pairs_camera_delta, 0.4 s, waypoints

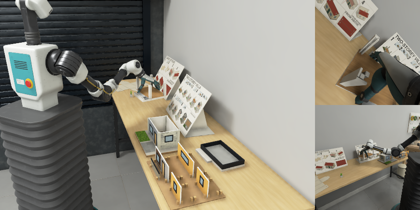R -64 -97 1861, 2 92 39, 87 -21 44, 96, tips 16 -26 114, 21 117 117, 4 117 119, -12 116 116, -28 110 99. Base. Camera 788, 0 -92 -38

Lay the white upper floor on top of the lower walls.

position x=+1 y=+0 z=-6 rotation rx=+0.1 ry=+0.0 rz=+0.1 thumb thumb_x=-4 thumb_y=+3 thumb_z=+1 index index_x=+0 index_y=-9 index_z=+4 middle middle_x=+1 middle_y=-6 middle_z=+1 ring ring_x=+1 ring_y=-8 ring_z=+3 little little_x=+0 little_y=+0 little_z=+0 | base forward=-55 left=-28 turn_left=-3.1
